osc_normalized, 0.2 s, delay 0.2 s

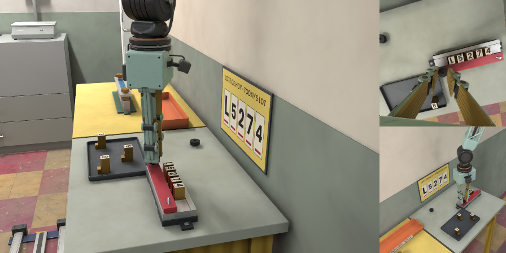R 508 -465 78, 0 0 -100, -92 39 0, 27. Camera -301 -327 443, 90 -25 -35, -27 -96 0

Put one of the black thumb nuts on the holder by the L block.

[-0.005, -0.003, 0.000, 0.001, 0.000, -0.280, 0.53]
